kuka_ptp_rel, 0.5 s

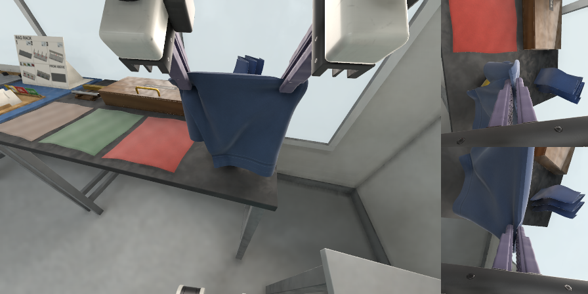R joints 123 31 -75 113 89 -101 -8, 454 -91 338, 64 3 -77, 77 -1 64, 7. L joints 126 32 -79 114 91 -101 170, 453 109 337, 64 3 -77, 77 -1 64, 7. Torso joints 267. Base. Head 6 43. Camera 155 8 440, 72 7 -69, 10 -100 0

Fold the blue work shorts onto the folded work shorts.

R: PTP_REL {A1 -0.22, A2 0.15, A3 -0.11, A4 -0.17, A5 -0.15, A6 0.13, A7 -0.34}
R: GRIP(7.1)
L: PTP_REL {A1 -0.25, A2 -0.34, A3 -0.20, A4 -0.46, A5 -0.24, A6 0.17, A7 -0.22}
L: GRIP(4.6)
SET_base({forward -2.6, left 0.0, turn_left -9.85})
